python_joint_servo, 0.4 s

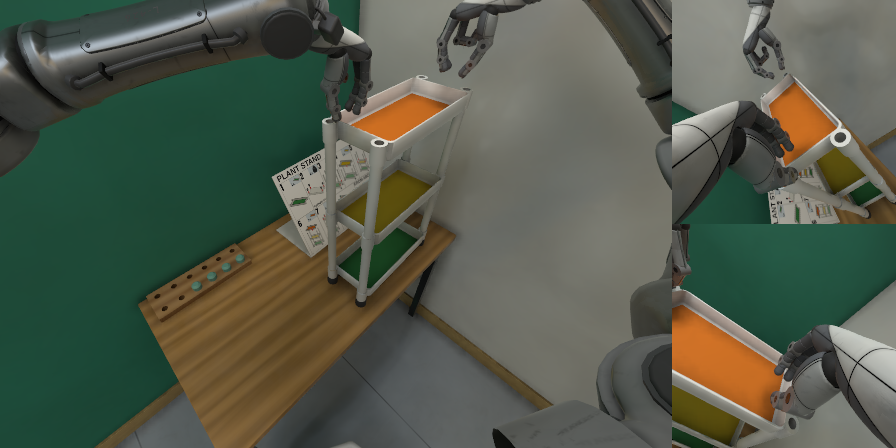R joints 61 74 -21 93 90 -81 2, 683 -423 588, 10 6 -99, 86 49 12, 22, tips 15 31 134, 26 69 135, 7 70 135, -11 44 70. L joints 97 29 -61 102 73 -70 37, 600 -167 565, 13 -3 -99, -51 85 -9, 23, tips 15 -31 135, 26 -70 135, 7 -70 136, -11 -44 70. Torso joints 694. Base. Head -15 45. Camera 133 -25 774, 68 -18 -71, -26 -97 0
right.servo_j([1.062, 1.294, -0.372, 1.630, 1.569, -1.420, 0.034])
right.gripper.move(0.022)
right.move_thumb(0.015, 0.031, 0.134)
right.move_index(0.026, 0.069, 0.135)
right.move_middle(0.007, 0.070, 0.135)
right.move_ring(-0.011, 0.044, 0.070)
left.servo_j([1.689, 0.514, -1.057, 1.787, 1.282, -1.213, 0.646])
left.gripper.move(0.023)
left.move_thumb(0.015, -0.031, 0.135)
left.move_index(0.026, -0.070, 0.135)
left.move_middle(0.007, -0.070, 0.136)
left.move_ring(-0.011, -0.044, 0.070)
torso.move(0.694)
base.move(0.000, 0.000, 0.000)
head.move(-0.263, 0.786)

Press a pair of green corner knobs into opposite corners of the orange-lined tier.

right.servo_j([1.393, 1.111, -0.534, 1.414, 1.457, -1.602, 0.127])
right.gripper.move(0.023)
right.move_thumb(0.015, 0.030, 0.133)
right.move_index(0.027, 0.069, 0.135)
right.move_middle(0.006, 0.070, 0.135)
right.move_ring(-0.011, 0.043, 0.071)
left.servo_j([1.689, 0.523, -1.052, 1.788, 1.290, -1.217, 0.639])
left.gripper.move(0.022)
left.move_index(0.027, -0.069, 0.135)
left.move_ring(-0.011, -0.043, 0.071)
base.move(0.000, 0.000, -0.001)
